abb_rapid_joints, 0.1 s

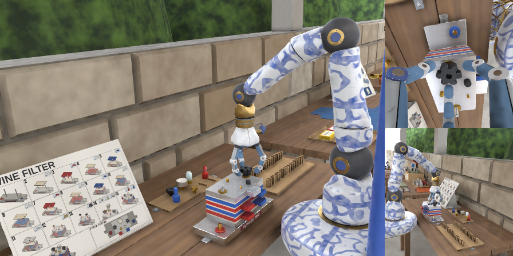R joints 11 2 17 126 -1 52 -135, 383 29 153, 0 -1 -100, -78 62 0, 53, tips 0 -34 146, 30 18 146, -30 17 147. Torso joints 481. Base. Camera -229 998 630, 63 -73 -28, -77 -64 -5
MoveAbsJ [11.3,2.2,17.0,126.1,-1.2,52.1,-135.2], vmax, fine, tool0;
g_MoveTo 52.9;
Set_thumb [0.0,-33.8,146.4];
Set_index [29.8,17.6,146.4];
Set_middle [-30.2,17.3,146.6];
Set_torso [480.6];
Set_base [0.0,0.0,0.0];

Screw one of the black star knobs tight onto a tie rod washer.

MoveAbsJ [11.3,2.1,17.0,126.1,-1.2,52.1,-134.9], vmax, fine, tool0;
g_MoveTo 46.4;
Set_thumb [0.0,-28.8,146.4];
Set_index [25.3,15.1,146.4];
Set_middle [-25.2,14.8,146.6];
Set_base [0.0,0.1,0.0];
